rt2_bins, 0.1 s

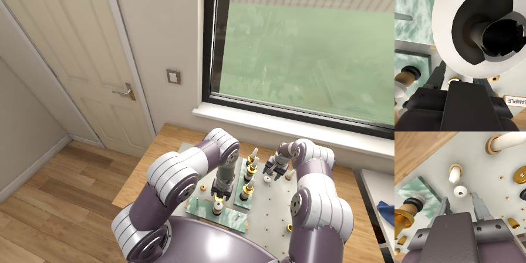R 557 -225 80, 0 0 -100, -35 -94 0, 56. L 364 15 53, -1 0 -100, 3 100 0, 65. Base. Camera 19 24 907, 64 22 -74, 32 -95 0

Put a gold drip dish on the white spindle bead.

0 128 128 128 128 128 128 104 128 128 122 128 128 128 78 128 128 128
